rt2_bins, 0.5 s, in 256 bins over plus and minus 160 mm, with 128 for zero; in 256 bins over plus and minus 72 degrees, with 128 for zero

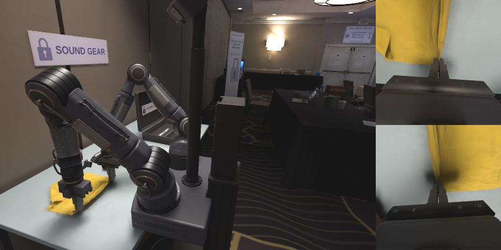R 378 -3 35, 0 0 -100, 100 1 0, 2. L 378 207 36, 0 0 -100, -100 -1 0, 2. Base. Camera -179 699 615, 23 -91 -33, -96 -26 4

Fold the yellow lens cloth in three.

0 128 130 218 128 128 124 254 135 131 218 128 128 124 254 128 128 128
